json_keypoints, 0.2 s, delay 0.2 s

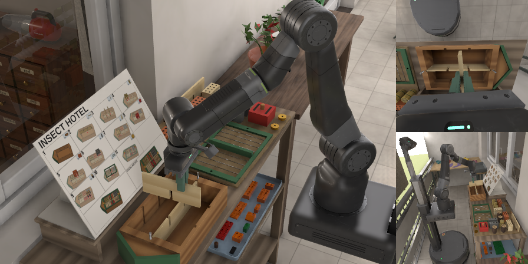R 429 284 1025, 0 -1 -100, -4 100 -1, 7. Base. Camera -94 1282 1995, 35 -74 -58, -90 -43 0
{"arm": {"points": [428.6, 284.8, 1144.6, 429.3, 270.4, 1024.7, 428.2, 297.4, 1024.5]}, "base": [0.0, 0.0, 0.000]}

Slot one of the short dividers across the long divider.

{"arm": {"points": [425.2, 311.4, 1111.5, 425.1, 299.0, 991.4, 425.7, 324.4, 991.5]}, "base": [0.1, -0.1, 0.000]}
